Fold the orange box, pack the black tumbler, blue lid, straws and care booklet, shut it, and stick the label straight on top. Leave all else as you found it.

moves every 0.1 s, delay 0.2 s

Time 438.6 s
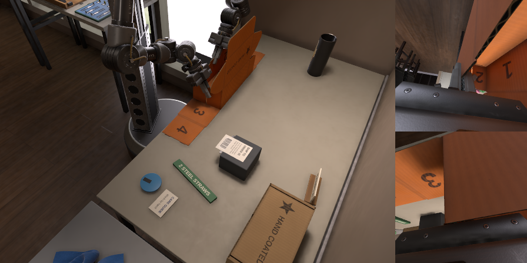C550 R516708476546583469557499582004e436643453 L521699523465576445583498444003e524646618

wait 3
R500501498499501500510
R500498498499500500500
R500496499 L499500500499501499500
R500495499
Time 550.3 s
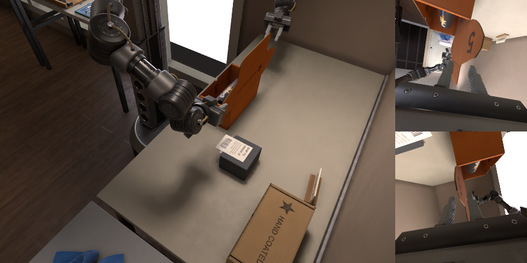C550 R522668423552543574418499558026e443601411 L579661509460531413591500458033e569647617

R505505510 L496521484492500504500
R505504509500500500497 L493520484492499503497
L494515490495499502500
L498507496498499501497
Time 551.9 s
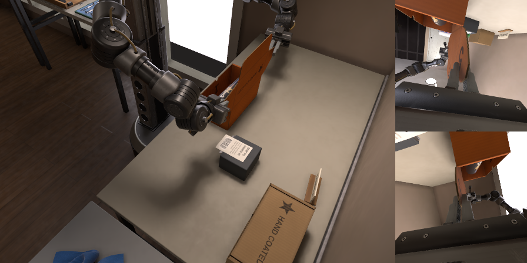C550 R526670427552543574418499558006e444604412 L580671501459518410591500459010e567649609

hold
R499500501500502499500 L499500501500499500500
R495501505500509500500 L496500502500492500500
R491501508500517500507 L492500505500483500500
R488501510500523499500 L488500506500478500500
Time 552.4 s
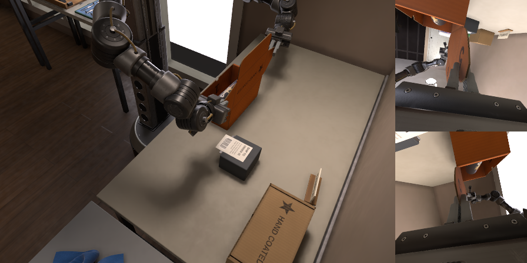C550 R526670427553543574419499559002e443604412 L580671501460517410591500459010e567649609

R489501511500524499500 L487499506500477500500
R492501511501524500500 L489499504499477500500
R494500510501524500500 L491500502499476500500
R495500512501524500500 L491501501500476500500e430519501
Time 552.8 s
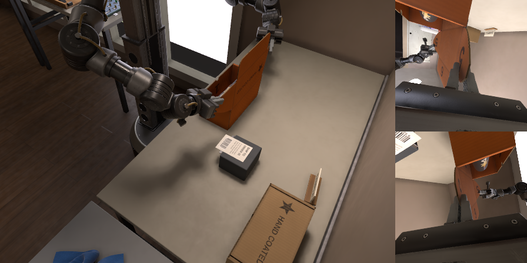C550 R522670431571543556438500578003e420609415 L576671504483518403599500483010e549659618

R494501513500524500500 L489500501500477500500
R495501513500524500500e479502509 L488500500500477500500
R497501513500524500500e485506509 L488500500499477500536
R499500513500524500500 L486500499500478500500
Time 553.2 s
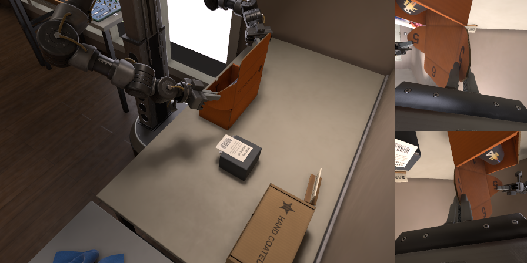C550 R520670435585543531466499594003e405609420 L572671505514518403599499514010e523666620

R500500513500524499500 L483500498500482501500
R500500513500523499500 L475500496
R501500512500521500500 L469500495500498500500
R503499513500521500500 L470501493500503500500
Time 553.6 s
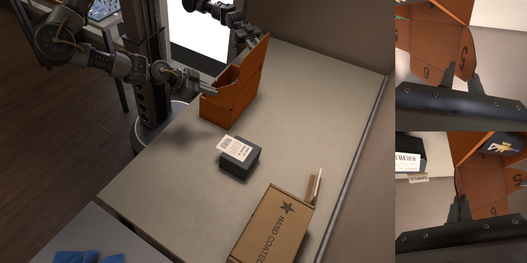C550 R519670440591542501499500600003e400614424 L567670504541517410591500541033e496667613

R505499514500523499500 L476501490500505500500
R506499515500523499500 L484500488500506500500
R507499515500523499500 L488500486500506500500
R507500515500523499500 L490501486500506500500
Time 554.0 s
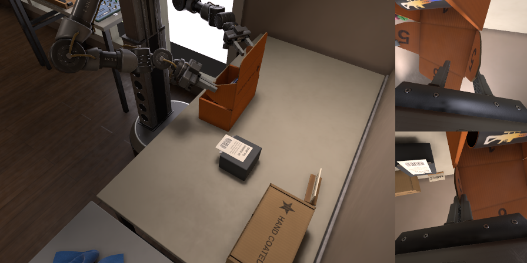C550 R519670445586542473530500595003e402632435 L556671502540518410591500541046e486665612

R504503516500522499500e536560595 L491503488500506500500
R497509515497515495500e515532563 L489508497500507500500
R489516514493506490500 L487514506500508500500
R485523512491500487500 L485519512500507500500
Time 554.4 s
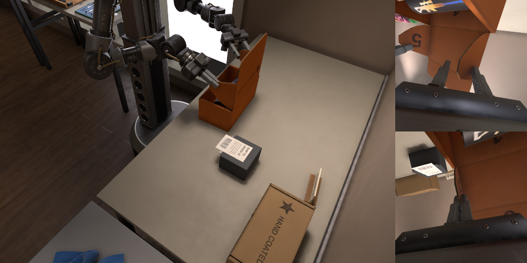C550 R521670450574541447559499581003e412659468 L551671497533517407594500534046e489666611

R484527511491498487500 L484522511500507500500
R487530510491497488500 L487526511500507500500
R490529509492498489500 L492526510500506500500
R495520507495498494500 L496517506500504500500
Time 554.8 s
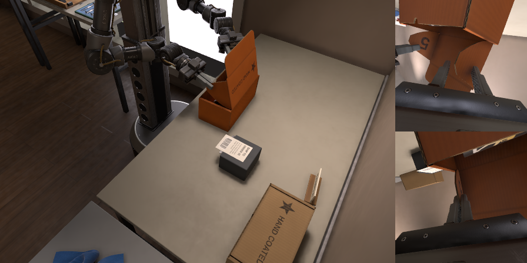C550 R516677454576522439563497577003e406660477 L545678500524517404597500524046e492666618

L498507502
R501503502
R501503502500499501500
R501502502
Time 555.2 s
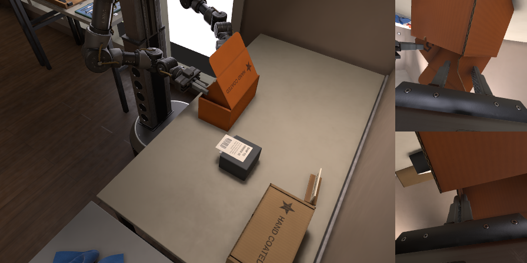C550 R513685456578508438562496578003e405660479 L543685503518517403598500519046e494666622

hold
hold
hold
L498495517
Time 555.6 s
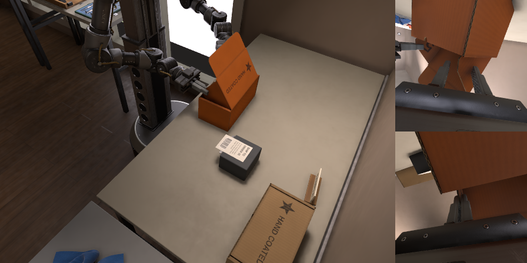C550 R513685456578508438562496578002e405660479 L543685503518517403598500519046e494666622

L497490532500501500530
L504485531502503501500
L515480517504505502500
L528472504507508503500
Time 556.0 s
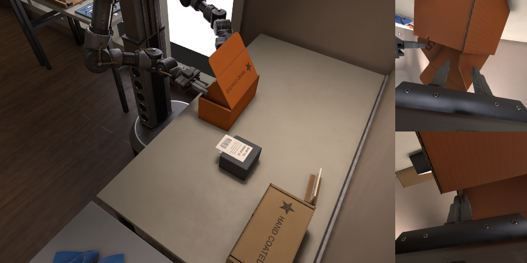C550 R513685456579508439562496578002e405660479 L542683509518518403598500518046e493665628

L536467496510512503500
L540465490511514503500
L540467488512514502500e604485478
L535470483512514502500
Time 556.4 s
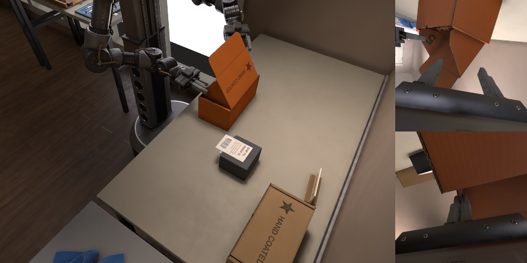C550 R513685457579508439562496579002e404660479 L551673513507526404600502508076e513665632

L528472477513514502500
L516477472513513502500
L504481467512513502500
L488486462514516502500e555459443
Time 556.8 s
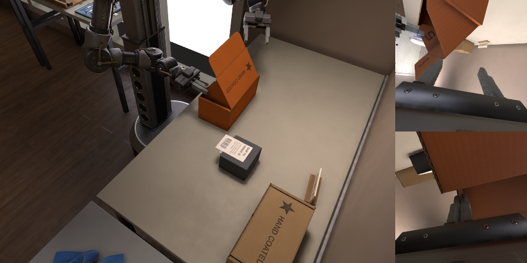C550 R513685457579508439562496578002e404660479 L565660506488542410599505489076e552657620

L477488457516518502500e556446437
L469491457519520501500e549436431
L462494459520521501500e535432424
L458496462521522501500e521428420
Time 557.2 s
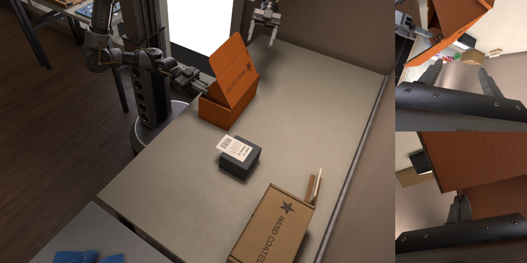C550 R513685457579508439562496579002e404660479 L562654492470557424595511470076e575641598

L459498468520520501500e506431423
L468503484513513500500e500455452
L477510501e500486488
L483517512e503505509
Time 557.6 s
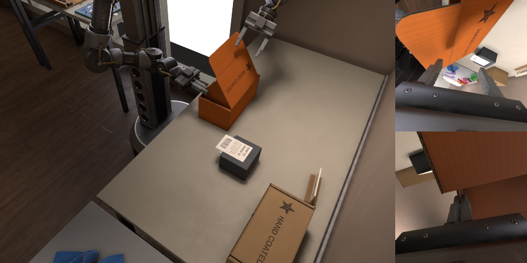C550 R513685457579508439562496579002e404660479 L548653478452572450584522451076e584613567

L486518513500500501500e503506511
L488523511e500510509
L491527506
L496530502
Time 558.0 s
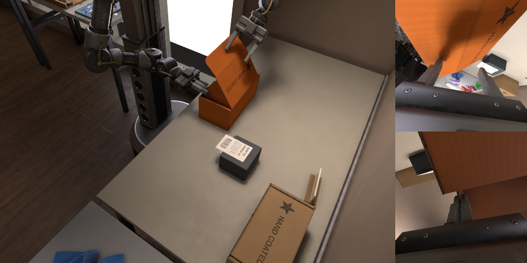C550 R513685457579508439561496579003e404660479 L538656477449576460581526447076e584610565

L501528500
L503520500
hold
hold
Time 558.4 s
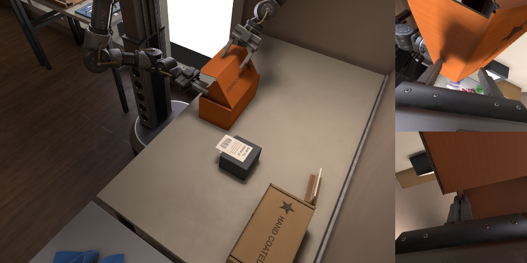C550 R513686457579509440561496579002e404660479 L535667479448576461580528447076e583615566

hold
R500499500499500500514
hold
hold
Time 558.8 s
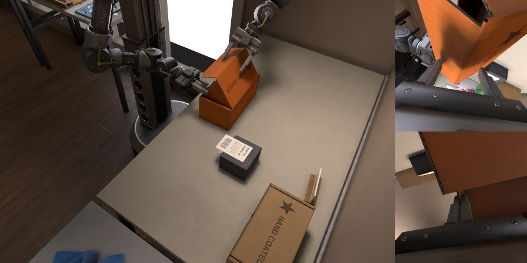C550 R513686457579509440561496579002e404660479 L536669479448576461580528447076e582616566

hold
R498500502
R485497511
R471493520500500500540
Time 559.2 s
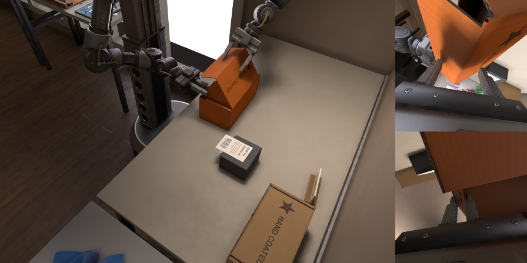C550 R513685457579509439561497579017e404660479 L536669479448576461580527447076e582616566

R468493515500497502540e472487496
R474495500499494504540e475481476
R481498477498488507531 L502502500
R485500461498483509500
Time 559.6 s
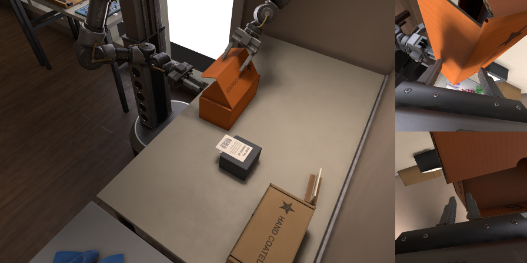C550 R505683463580510440560497580029e397657480 L536669479448576461580527447076e582616566

R496500452498479511500
R507500451498478512500
R520499454497479512500
R530500458496479512500
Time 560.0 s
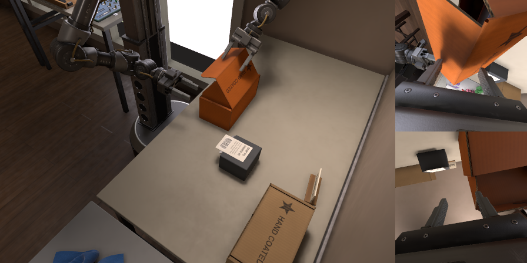C550 R498683453588516455545504589060e388641456 L536669479448576461580527447076e582616566

R538501465496479513500
R542502469496479514500
R546503475497479514500
R549504481497478514500
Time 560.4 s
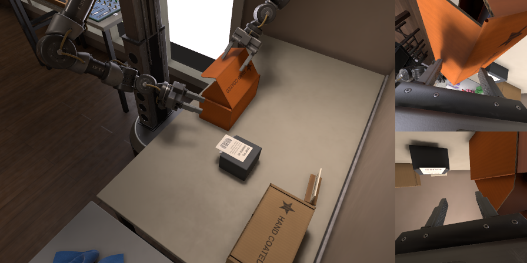C550 R509683433593532484512515598060e395624433 L536669479448576461580527447076e582616566

R551506489496478514500
R552507495496478514500
R551510504496479514500
R550511511495478515500
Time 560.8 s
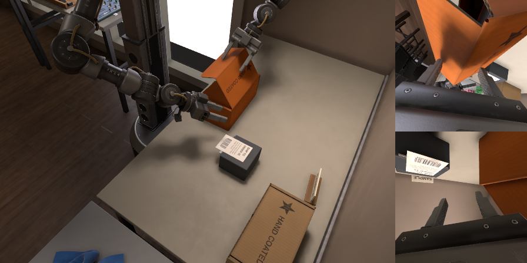C550 R525684425589546506484519597060e412620423 L536669479448576461580527447076e582616566

R547513521495478515500e582492496
R545513527495478515500
R538516535495478516500
R532517542494478516500
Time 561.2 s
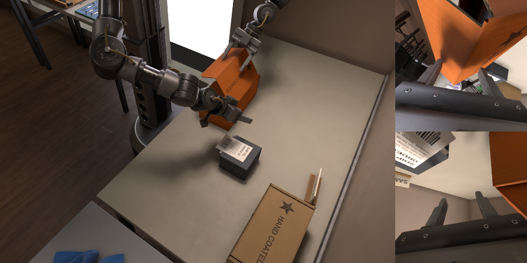C550 R546688427573563527453518586060e442620419 L536669479448576461580527447076e582616566

R523518547494478516500
R517518547494479516500
R511514541495482513500
R505510531496487510500
